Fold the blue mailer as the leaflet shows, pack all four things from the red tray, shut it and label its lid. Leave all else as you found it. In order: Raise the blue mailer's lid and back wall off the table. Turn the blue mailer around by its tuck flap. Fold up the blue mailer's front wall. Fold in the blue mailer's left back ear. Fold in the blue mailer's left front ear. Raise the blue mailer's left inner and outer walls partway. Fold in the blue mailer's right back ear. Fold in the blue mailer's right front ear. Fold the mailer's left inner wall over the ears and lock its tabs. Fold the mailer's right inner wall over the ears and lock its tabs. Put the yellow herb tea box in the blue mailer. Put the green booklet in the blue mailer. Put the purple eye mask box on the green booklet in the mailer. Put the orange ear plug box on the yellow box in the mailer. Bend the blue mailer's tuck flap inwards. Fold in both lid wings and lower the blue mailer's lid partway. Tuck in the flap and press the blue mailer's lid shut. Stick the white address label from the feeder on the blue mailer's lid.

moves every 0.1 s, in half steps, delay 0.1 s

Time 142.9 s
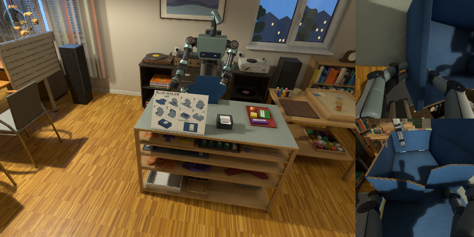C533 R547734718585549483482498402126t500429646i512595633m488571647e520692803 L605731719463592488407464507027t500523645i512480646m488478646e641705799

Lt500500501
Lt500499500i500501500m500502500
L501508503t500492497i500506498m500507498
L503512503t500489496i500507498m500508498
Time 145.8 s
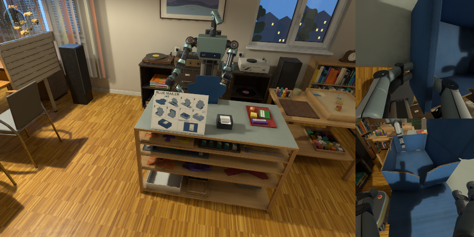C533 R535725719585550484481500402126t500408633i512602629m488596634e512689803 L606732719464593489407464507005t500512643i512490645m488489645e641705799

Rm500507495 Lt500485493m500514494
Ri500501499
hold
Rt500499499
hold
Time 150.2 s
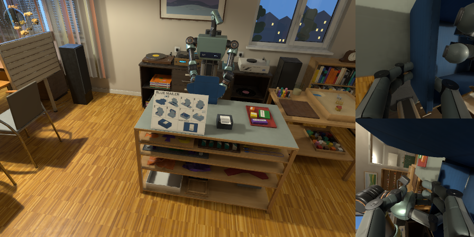C533 R603709704595517476478596481030t500476646i512523647m488523647e550691798 L607732716462592493408464517007t500514645i512490646m488490645e644703795

R499526502
R499528504
R498530506
R498534506m500511503
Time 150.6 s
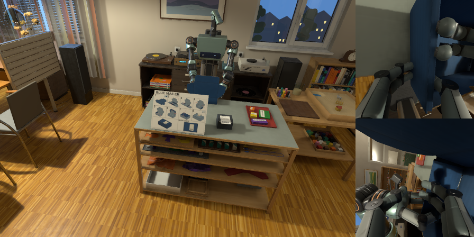C533 R603714704596517478479596480024t500476646i512520646m488514644e548689795 L607732716462592492408464517007t500514645i512490646m488490645e644703795

R498536506i500506502m500515504
R500534506i500510503m500517505
R499532508i500515504
Rm500523507
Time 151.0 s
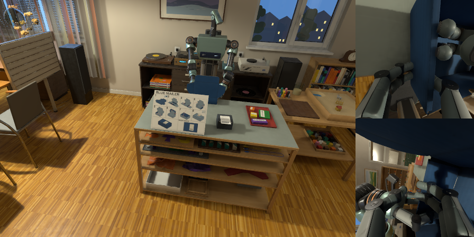C533 R602716704596516478480596479016t500476646i512511643m488506641e547687794 L607732716462592492408464517007t500514645i512490646m488490645e644703795

Ri500519505m500527508
Ri500521506m500530508
Ri500524506m500533508
Ri500526506m500536508
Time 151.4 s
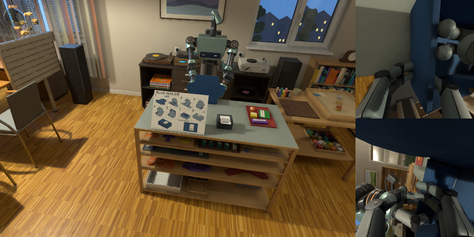C533 R602716704596515477480596479015t500476646i512510643m488505641e547687794 L607732716462592492408464517007t500514645i512490646m488490645e644703795

Ri500528506m500539508
Ri500530505m500541507
Ri500532505m500543507
Ri500534504m500546506
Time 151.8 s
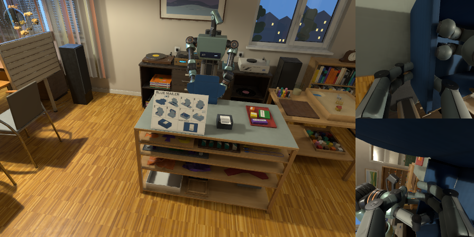C533 R602716704596515477480596479018t500476646i512513644m488508642e547687794 L607732716462592492408464517007t500514645i512490646m488490645e644703794

Ri500535504m500548505
Ri500536504m500551505
Ri500536503m500553503
R498534506i500537503m500554503 Lt500491496i500504499m500505499
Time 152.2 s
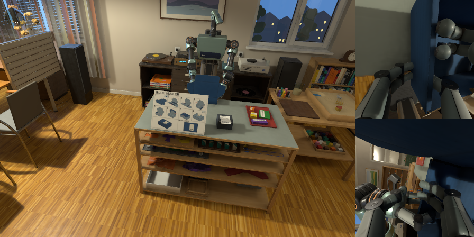C533 R603715704596515478481596479022t500476646i512517645m488512643e547687794 L607732716463592492408464517007t500514645i512490646m488490645e644703794

R498514506i500537503 Lt500484492i500509496m500510496
R496496505i500536502m500552502 Lt500480490i500512495m500513495
R482488505503504505500i500532501m500548501 L504500499500502500500
R463484509501506504500i500525500m500542499 L508500501500506500500t500480490i500512496m500513495
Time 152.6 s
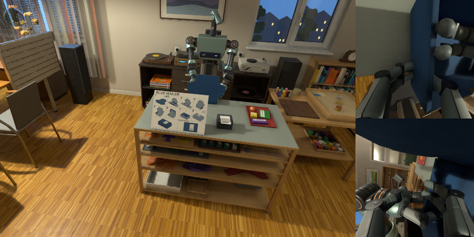C533 R602712705596515478480596480035t500476646i512530648m488525647e547689795 L607732716462592492408464517005t500513645i512491645m488491645e644703794

R447472514500506500500i500498500m500512500 L510500501500506500500
R432462520500506500500i500476499m500478501 L512500502500506500500i500513495
R423468523i500472498m500469501
R418474520i500480498m500475500
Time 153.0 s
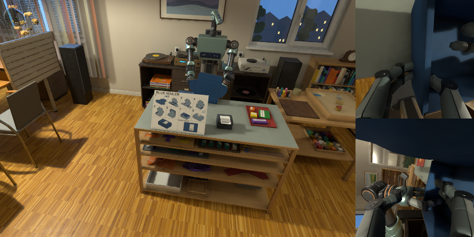C533 R589706707595518474477596482050t500476646i512538649m488548649e541696802 L609732716462592494409464521004t500513644i512491646m488491645e646703794

R419480516m500480498
R432484514
R463490509i500498500
hold
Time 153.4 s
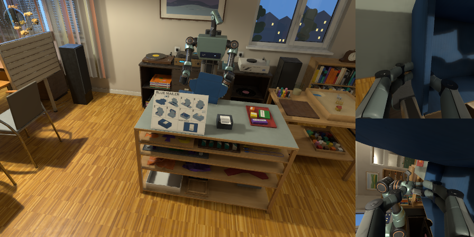C533 R575703710595518474477596482032t500476646i512524647m488526647e533696804 L609732716462593494409464521004t500513644i512491646m488491646e646703794

hold
hold
hold
R494498504503502499500 Lt500482491i500512495
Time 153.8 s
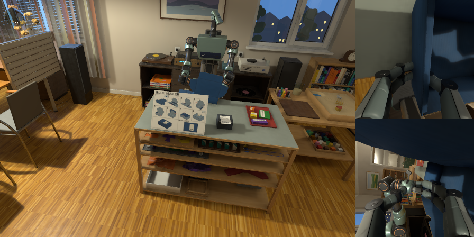C533 R573702710595517474477596482030t500476646i512523647m488523647e532696804 L610732716462593494409464521004t500513644i512491646m488491646e646703794

R465498518518510491500t500499500i500501500m500501500 Lt500491496i500506498m500506498
R431500532535518484500 Lt500501500i500500501m500500501
R412506543544522481500 Lt500502500i500498500m500498500
R413514547544522481500 L499498502t500502500i500497500m500497500
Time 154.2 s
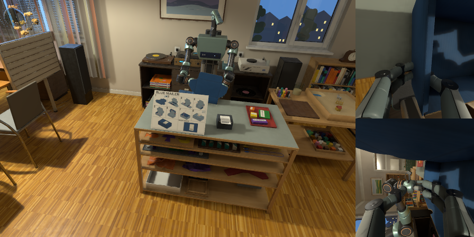C533 R566702713594516469482598496031t500475646i512524647m488524647e527699809 L610732716462592494409464521006t500514645i512491646m488491646e646703794

R416522551540520479500 L499486502t500502500i500495500m500496500
R419528556540518479500 L502468501499500502500t500508500i500489500m500488500
R423534557538518481500 L502444501501496511500t500516500i500483500m500483500
R425538557538518481500 L504426501500494519500t500512500
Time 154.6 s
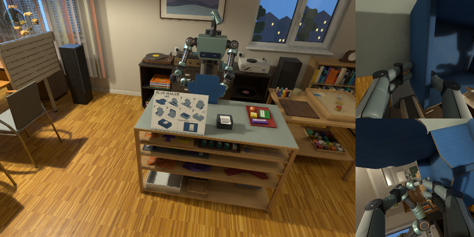C533 R547707724591514460499596529032t500475646i512524647m488524647e514703824 L609730716462592494409464521015t500518645i512486646m488486646e646703793

R428540559538518481500 L504420501500494521500i500490501m500490501
R430546559538518479500 L501426503498498518500
R437548559537516478500 L497446501491514514500t500501500
R436552561539518477500 L492464499482530509500i500499500m500499500
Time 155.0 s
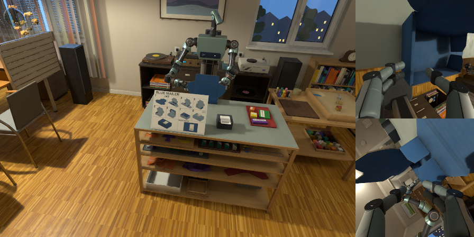C533 R531716736586514451518582554032t500475646i512524647m488524647e503703840 L609714716450586492414452518041t500530645i512471647m488471647e651701789

R442554561541518478500 L486480498477538505500i500499500
R449556561542518476500 L482488498478538503500
R459554556542520474500 L480496498478538503500
R472552548542518474500 L478502497475538505500
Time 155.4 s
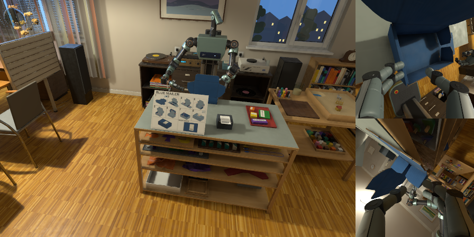C533 R516730750581515443542553574032t500475646i512524647m488524647e495699857 L606708716444583494426454549043t500531645i512470647m488470647e651700787

R487546540545518472500 L475508498475538505500
R503540530543518472500 L472514497477538505500
R522530518542518474500 L470518496477538505500
R533522509540518475500 L470522495475538505500
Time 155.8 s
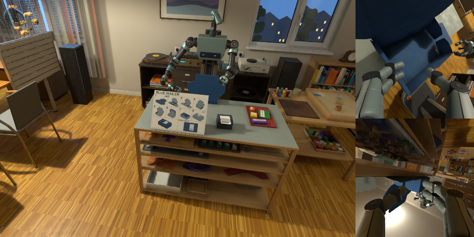C533 R513739757577518438558522578032t500475646i512524647m488524647e496699862 L600710715440580496443461572043t500531645i512470647m488470647e648699787

R525510502524512485500 L468526496475538505500
R510502501508504494500 L466526495475538505500
L464528495476538503500
L464530495476538503500
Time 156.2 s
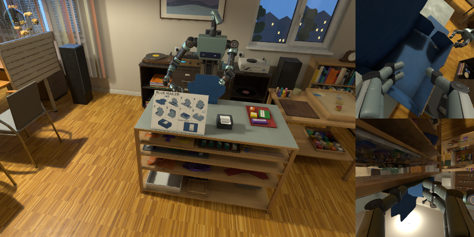C533 R518742758573521435566500575032t500475646i512524647m488524647e498700866 L593716714437578500468474591043t500531645i512470647m488470647e644699787

L466530495477538505500
L465528497477538505500
L466526495475538505500
L468524496475538505500
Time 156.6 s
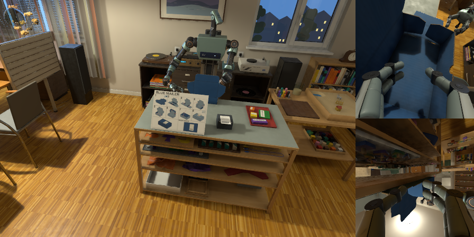C533 R518742758574521436566500575032t500475646i512524647m488524647e498700866 L584723712435576506500493600043t500531645i512470647m488470647e639695784

L468522496475538505500
L472518495478534503500
L484510499487522502500
hold
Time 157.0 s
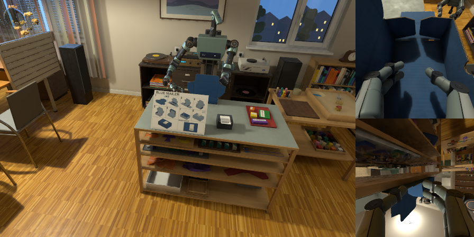C533 R517742758574521436566500575032t500475646i512524647m488524647e498700866 L577728711435576511526509596043t500531645i512470647m488470647e635692781

hold
hold
hold
hold
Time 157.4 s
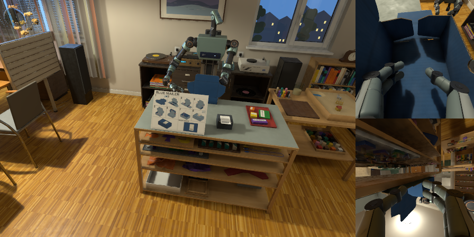C533 R517742758574521436566500575032t500475646i512524647m488524647e498700866 L577728711435576511527510596043t500531645i512470647m488470647e635692781

R502498501
R504498501 L504498501
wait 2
R502498501
hold
R502498486 L501510503
R505496459 L503530503
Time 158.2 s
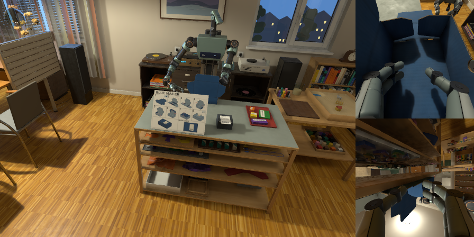C533 R518742757574521436566500575032t500475646i512524647m488524647e499701864 L577728711435576511527510596043t500531645i512470647m488470647e636692781

R508496448 L504542501
R511498453 L504538499
R508488469496498505500 L502526501
R502466486491494514500 L504526506501500498500
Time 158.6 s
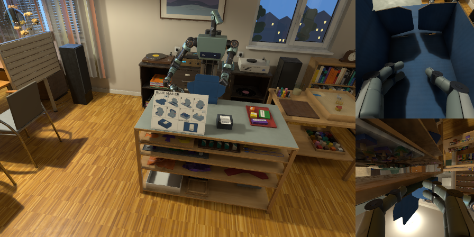C533 R519742748574520436566500575032t500475646i512524647m488524647e502703856 L577734710435575510527511596042t500531645i512470647m488472645e636692781

R501456492487490519500 Lm500498502
R502462492485488520500 Lt500501501m500498502
R505464491482486522500 Lm500498502
R506466494482486522500
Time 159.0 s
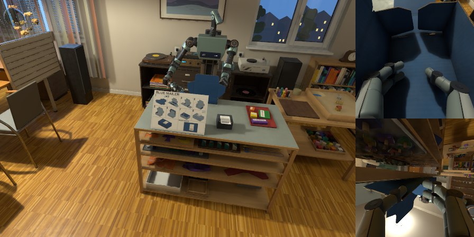C533 R520734746575524439559517579032t500475646i512524647m488524647e499701855 L577734711434575510527512596042t500530645i512470647m488471646e636692781

R506470494483486520500 Lt500502502m500497502
R509476490484486518500
R510478489484486516500t500500499 Lm500496502
R510478489484486516500 Lm500496502
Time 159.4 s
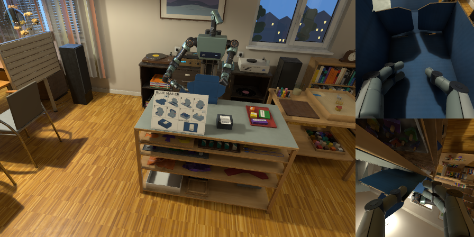C533 R521729745578528443548533581032t500475646i512524647m488524647e497700854 L577734711434575510527511596042t500530645i512470647m488471646e636692781

R509480490486486517500
R509480490486486517500 Lt500503501
R512480489484486516500 Lm500495502
R513482487484484516500t500498501
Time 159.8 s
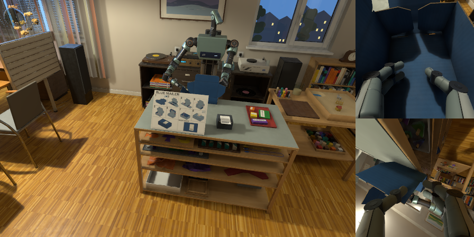C533 R523724744580531448535547581031t500476644i512524647m488524647e497700850 L577734711434575510527511595042t500530646i512470647m488471646e636692781

R514484488484484518500 Lt500503501
R514486488486484518500 Lt500504501m500494502
R514486488486484517500t500498501
R515484486486484517500
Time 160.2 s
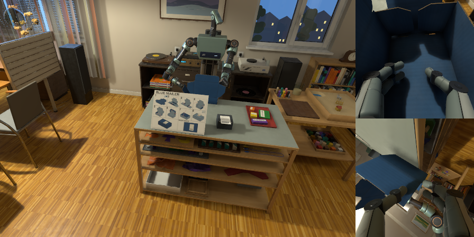C533 R525721742581535453519560578031t500475645i512524647m488524647e497700846 L577734711434575510527511596042t500530646i512470647m488472646e636692781

R515486486486484517500 Lm500493503
R515488486484484516500
R517492487484484516500t500498501 Lt500504501
R518492485484482516500 Lm500492502
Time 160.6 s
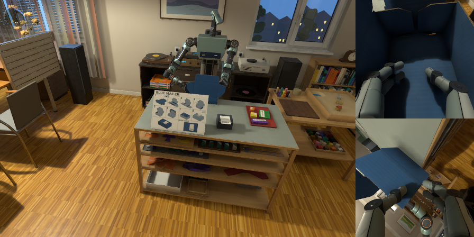C533 R528718740582540459502570572032t500475645i512524647m488524647e499701840 L577734711434575510527512596042t500531646i512470647m488472646e636692781

R514494488488486511500 Lm500491502
Lt500504501
Rt500499500 Lm500490502
Lt500505501
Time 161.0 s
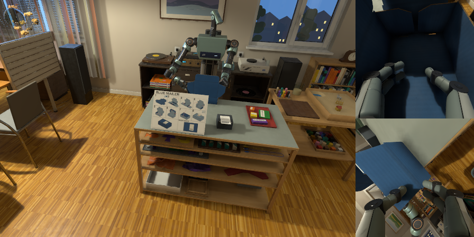C533 R531717738582543463489575565033t500474646i512524647m488524647e502701836 L577734711434575510527512596042t500531646i512470647m488472646e636692781

R501500498 Lm500490502
hold
Rt500500499 Lm500489502
R501500496t500500499
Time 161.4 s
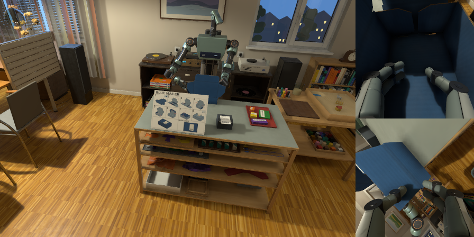C533 R530717738582543463490575565033t500474646i512524647m488524647e502701836 L577734711434575510527512596042t500530646i512470647m488472646e636692781

Rt500501500
R501500496t500500501 Lm500488502
hold
Lt500506501
R503500497499500502500 Lm500488502
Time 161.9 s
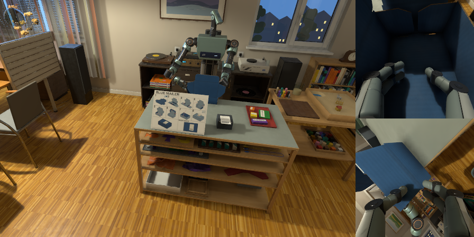C533 R530717737582543463490575565031t500476646i512524647m488524647e502701835 L577734711434575510527511596042t500530645i512470647m488471646e636692781

R509498492494494506500t500498500 Lm500487503
R514494488487486513500
R520494483482480517500 Lt500507501
R525494481479478518500 Lm500486502
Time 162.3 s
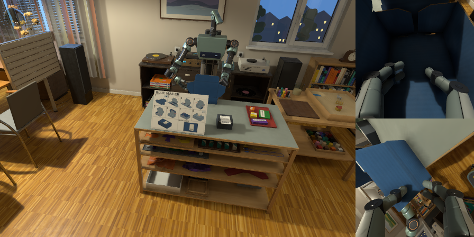C533 R532716736582546466481579559032t500475645i512524647m488524647e503701833 L577734711434575510527512596042t500530645i512470647m488471646e636692781

R528494480477476520500
R528494480477476520500
R527498481477476518500 Lm500486502
R525500483480480515500 Lt500507501
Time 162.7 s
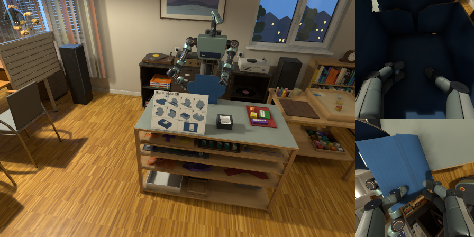C533 R538715732581552471460583539032t500475645i512524647m488524647e508701825 L577734711434575510527512596043t500530645i512470647m488470646e636692781

R524500485481480513500
R524502485480482515500
R523508488478488516500 Lm500486503
R521512492478494516500 Lt500507502
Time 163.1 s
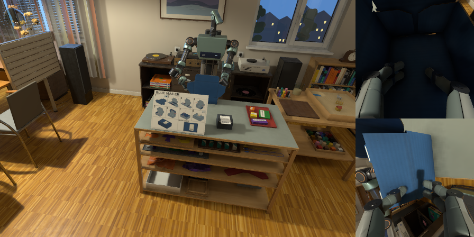C533 R543716729579556474447583520032t500474645i512524647m488524647e514701819 L577734711434575510527512596043t500531645i512470647m488470646e636692781

R523512495487498515500
R523510493498500514500t500500501
R525508495503500516500 Lt500508502
R525506495506500521500
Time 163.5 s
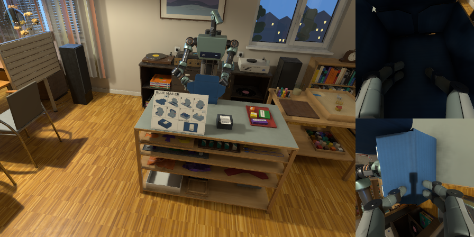C533 R547718728573562471438578512032t500475645i512524647m488524647e519703820 L577734711434575509527512595043t500531645i512470647m488469647e636692781

R520508496508500528500
R516510497508500532500 Lm500488502
R509516497508502532500t500499500
R507522498507502530500 Lm500489502
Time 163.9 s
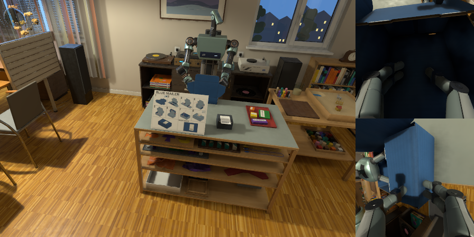C533 R550719728559576474424564515032t500475646i512524647m488524647e528703816 L577734711434575510527512595044t500531645i512470647m488469647e636692781

R507530498507500530500
R507534498507500530500 Lt500508501m500489501
R505536497507502525500 Lm500490501
R503538499506502521500t500501500
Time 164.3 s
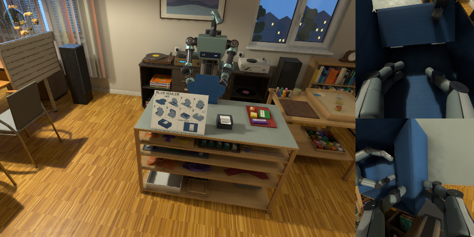C533 R551725728542588477413546517034t500473646i512524647m488524647e538703813 L577734711434575510527512595044t500531645i512470647m488468647e636692781

R500538500505500516500t500502500
R500532500505500512500t500503500
R497520501t500504500 Lm500491502
R497510501t500505499
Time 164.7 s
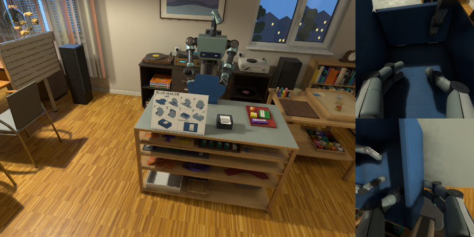C533 R551731728533592479409536518034t500472646i512524647m488524647e545703813 L577734711434575510527512595044t500531645i512470647m488468647e636692781

Lm500492502
Rt500505499
Lt500507502
Rt500503499i500497499m500496499 Lm500492502
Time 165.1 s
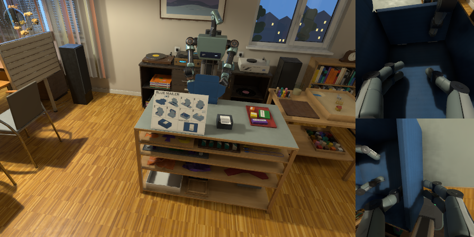C533 R551731728533592479409536518033t500474646i512524647m488524647e545703813 L577734710434575510527512595044t500531645i512470647m488469647e636692781

R497506501t500501500i500494500m500494500
R495512503 Lm500493502
Ri500495500m500498500
R496504501t500501500i500495500m500501500
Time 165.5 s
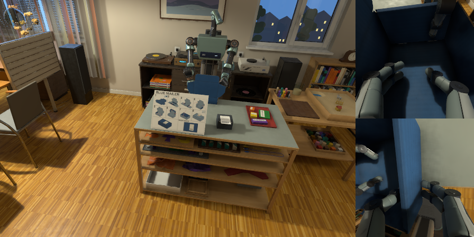C533 R550732728532592480409536518029t500474646i512519647m488520647e544703814 L577734711434575510527512595044t500531645i512470647m488469647e636692781

Ri500494500 Lt500507501
Lm500494501
Rt500504498i500498499m500498499
Rt500513496i500493497m500491497 Lt500506501
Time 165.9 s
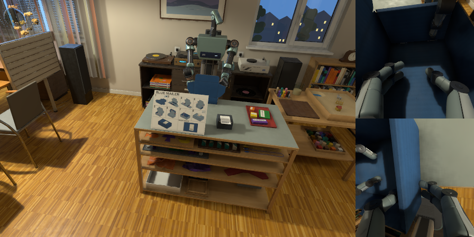C533 R550733728532592480409536518028t500472646i512516647m488521647e544704814 L577734710434575510527512595044t500531645i512470647m488469647e636692781

Rt500521492i500487494m500485495
Rt500524491i500484493m500484494
Rt500522492m500487495 Lm500495502
Ri500484493m500487495
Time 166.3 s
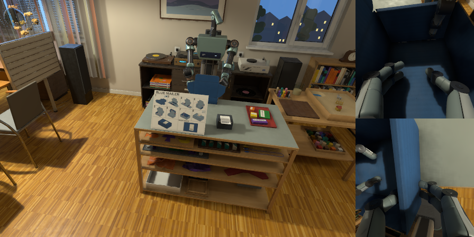C533 R550733728532592480409536518021t500477645i512515646m488516645e544704814 L577734710434575510527512595044t500531645i512470647m488469647e636692781

hold
hold
Lt500505501m500495501
hold
Lt500505502m500496501
hold
Lt500505502
hold
hold
Lt500505501m500497501
R498500499
Lm500498501
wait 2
R498494499t500523491i500481492m500484494
R498488499t500528488i500478490m500480492 Lt500504501m500498501
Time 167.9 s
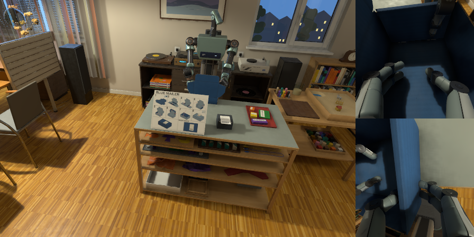C533 R550733728532592480409536518021t500477645i512514646m488516645e544704814 L577734710434575510528511595044t500531645i512470647m488469647e636692781

Rt500528487i500477489m500480491 Lm500499501
Rt500529487i500476489m500479491
Rt500528487m500479490
hold
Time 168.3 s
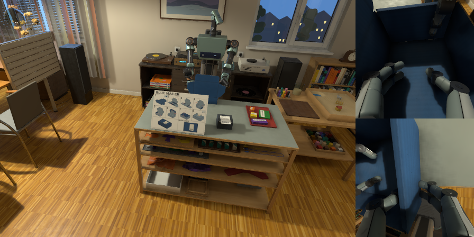C533 R550732728532593480408536519019t500478645i512514646m488515646e544704814 L577734710434575510528511595044t500532645i512470647m488469647e636692781

hold
R500490500 Lt500503501
hold
Ri500474487m500477489
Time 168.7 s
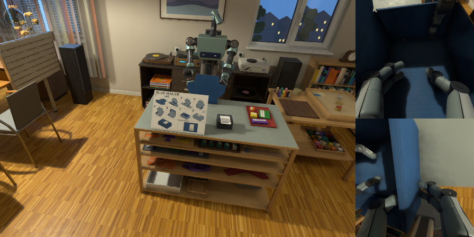C533 R550732729532593480408536519014t500483644i512513646m488514645e544704814 L577734710434575510528511595044t500532645i512470647m488469647e636692781

Lt500502501
Rt500518491i500474487m500477489
hold
Lm500499501
